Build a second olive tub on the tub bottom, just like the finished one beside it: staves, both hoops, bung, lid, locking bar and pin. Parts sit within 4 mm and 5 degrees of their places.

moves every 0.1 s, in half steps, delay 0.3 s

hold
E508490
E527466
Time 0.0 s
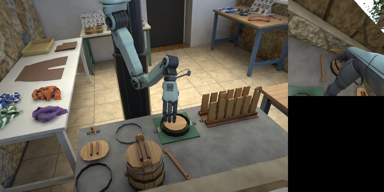C534 R530669460500600500485500401115t519487648i527625649m505626650r484626645e483665540

E549440
E561426
E555433
hold
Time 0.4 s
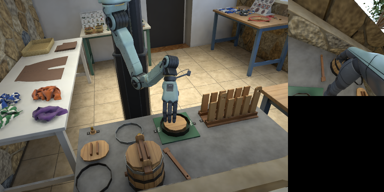C534 R530669460500600500485500401115t519487648i527625649m505626650r484626645e483665540

hold
hold
hold
hold
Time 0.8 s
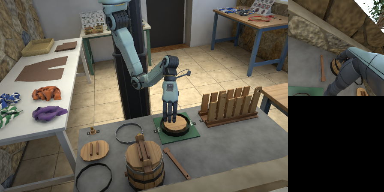C534 R530669460500600500485500401115t519487648i527625649m505626650r484626645e483665540

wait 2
R500498500
R500490500e500490500
R500476500e500476500
R500464500e500464500
R498454501e502458499
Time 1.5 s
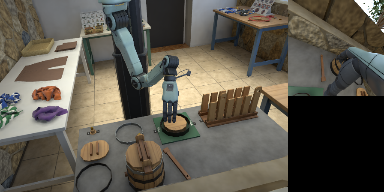C534 R530669460500600500485500401115t519487648i527625649m505626650r484626645e483664539

R500448500e504456495
R500454500e503458498
R500460500e500460500
R500464500e498460501
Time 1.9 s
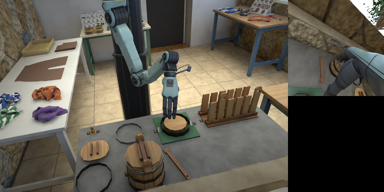C534 R530658460500600500485500401115t519487648i527625649m505626650r484626645e484655539

R500460500e500460500
R500460500e500460500
R500460500e500460500
R500460500e498460501
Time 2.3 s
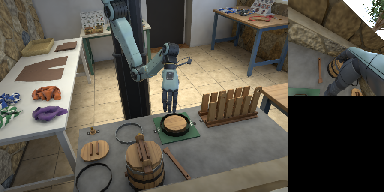C534 R530651460500600500485500401115t519487648i527625649m505626650r484626645e484646539

R500462500e498460501
R498468501e495462504
R498482501e495472506
R500494500
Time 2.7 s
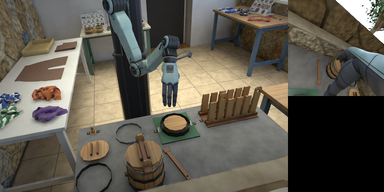C534 R530641460500600500485500401115t519487648i527625649m505626650r484626645e484637539

hold
hold
hold
hold
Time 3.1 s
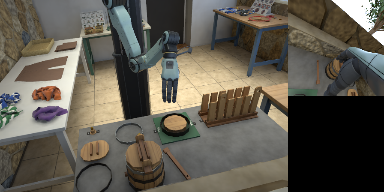C534 R530638460500600500485500401115t519487648i527625649m505626650r484626645e483633540

R509504508501496502500
R521512522503490500500
R537524537506482501500
R552532551507476502500
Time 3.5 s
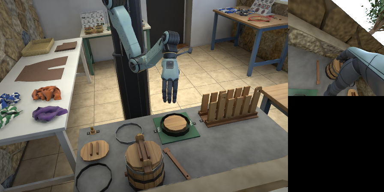C534 R530638460500600500486500401115t519487648i527625649m505626650r484626645e483633540

R563538558510472503500
R566540563510470503500
R569542566511470502500
R569542566511470502500
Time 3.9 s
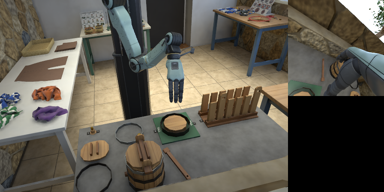C534 R540644470498600504501504400115t519487648i527625649m505626650r484626645e484635544

R564540560508472501500
R558536554508474501500
R543526541507480500500
R526514525504488499500
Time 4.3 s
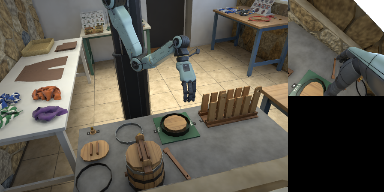C534 R555654484493599511524512404115t519487648i527625649m505626650r484626645e486635549

R511506512503494498500
R502502503502498499500
R499500498
hold
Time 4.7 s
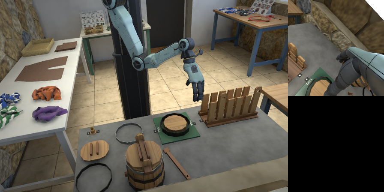C534 R563659492490599514536517408115t519487648i527625649m505626650r484626645e487635550

hold
hold
B500500499
B500500495
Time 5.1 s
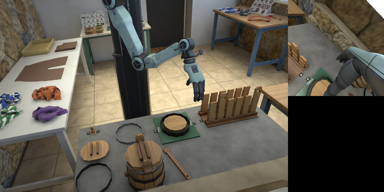C534 R563659492490599514536517408115t519487648i527625649m505626650r484626645e487635550

B499500489
B499500483
B499500478
B498500473
B498500468
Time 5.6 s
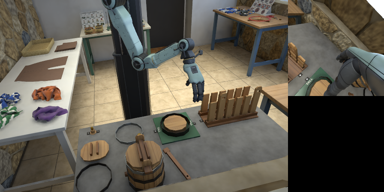C534 R560659489491599515534517407115t519487648i527625649m505626650r484626645e486635549

B498500464
R497500500 B497500459
B497500455
B497500451
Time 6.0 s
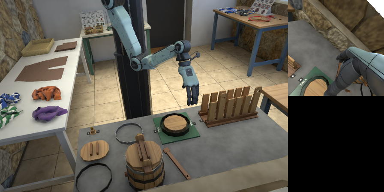C534 R552659482492599515526517405115t519487648i527625649m505626650r484626645e482635548

B497500447
B496500444
B496500441
R500498500 B496500438
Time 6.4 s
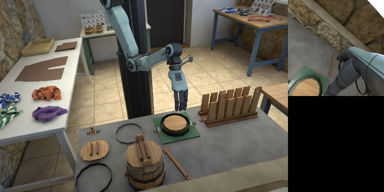C534 R532659469495599516510517402115t519487648i527625649m505626650r484626645e475635546

B496500435
R498500499 B496500434
B496500433
B495500432
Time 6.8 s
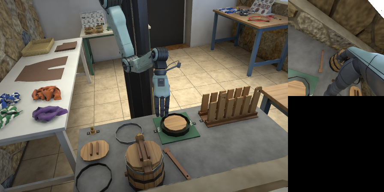C534 R508659459498599517491517402115t519487648i527625649m505626650r484626645e467635545

B495500432
B496500432
B496500433
B495500433
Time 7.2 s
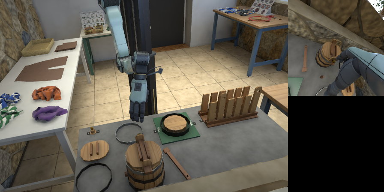C534 R480659453502598517470517406115t519487648i527625649m505626650r484626645e458635545

B495500434
B496500436
B496500439
B496500442
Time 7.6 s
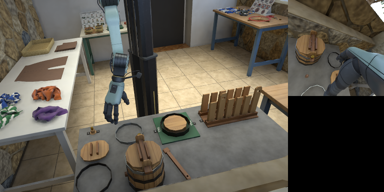C534 R455659452505598517454517413115t519487648i527625649m505626650r484626645e449635548

B497500444
B497500447
B496500452
B497500456
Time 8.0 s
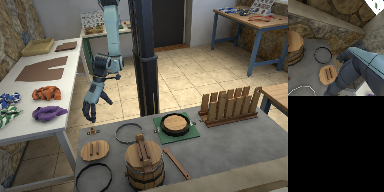C534 R426659458508598515436517425115t519487648i527625649m505626650r484626645e442635552

B498500459
R502500499 B498500464
B497500470
B498500475
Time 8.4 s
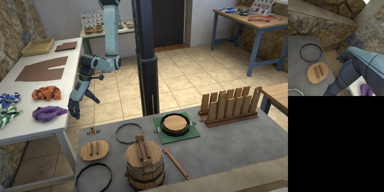C534 R410659464510599514427517433115t519487648i527625649m505626650r484626645e437635556

B499500479
B499500485
R500500500 B499500490
R502500499
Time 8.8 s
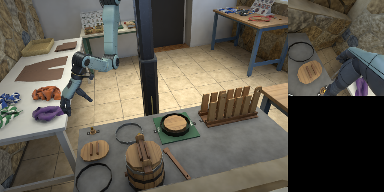C534 R399659469511599513422517440115t519487648i527625649m505626650r484626645e434635558

hold
hold
hold
hold
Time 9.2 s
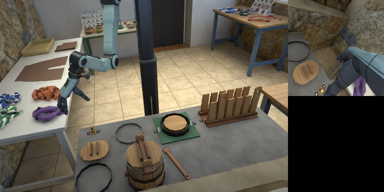C534 R397659471512599513420517442115t519487648i527625649m505626650r484626645e434635559

B499500501
B495500505
B490500513
B483500521
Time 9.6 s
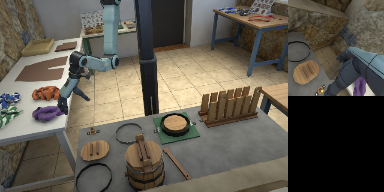C534 R397659471512599513420517442115t519487648i527625649m505626650r484626645e434635559

R506498500 B477499528
B472499534
B467499539
B462499545
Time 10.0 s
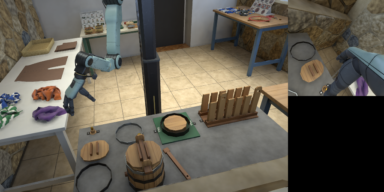C534 R416659467511598514425517436115t519487648i527625649m505626650r484626645e444635558

R502500501 B458498552
B454498557
B451497559
R502498502 B449497562
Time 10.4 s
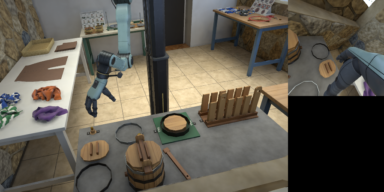C534 R453659464509598515435517426115t519487648i527625649m505626650r484626645e466635558

B448497563
B448497564
B447497565
B448497564
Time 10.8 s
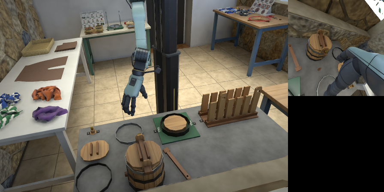C534 R503659469505598517451517414115t519487648i527625649m505626650r484626645e496635563

B449497563
B451497560
B454497556
B458497551
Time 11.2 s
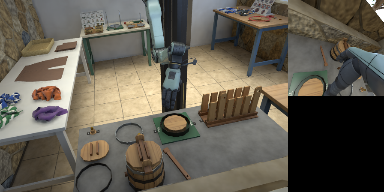C534 R545659481502598517467517407115t519487648i527625649m505626650r484626645e525635575

B462498545
B466498539
R496500499 B471498535
B477499528
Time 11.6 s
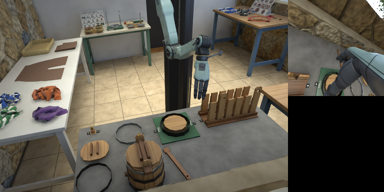C534 R582659500499599517483517403115t519487648i527625649m505626650r484626645e547635589

B483499520
B488499514
R495500497 B494499508
hold
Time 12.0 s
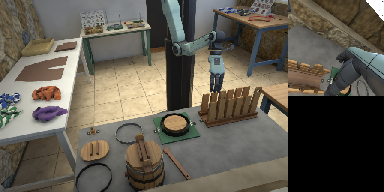C534 R602659514498599517492517402115t519487648i527625649m505626650r484626645e558635598

hold
hold
R500500500
hold
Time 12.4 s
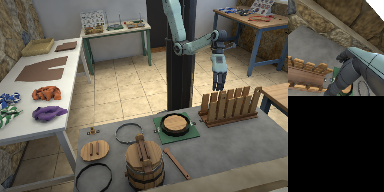C534 R603659514498599517493517402115t519487648i527625649m505626650r484626645e560635599

hold
hold
hold
E497500
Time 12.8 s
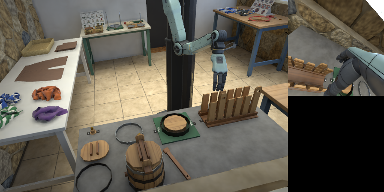C534 R603659515498599517493517402115t519487648i527625649m505626650r484626645e560635599

E479500
E455500
E439500
E443500
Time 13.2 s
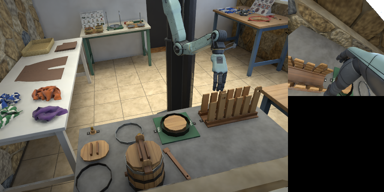C534 R603659514498599517493517402115t519487648i527625649m505626650r484626645e560635599

hold
hold
hold
hold
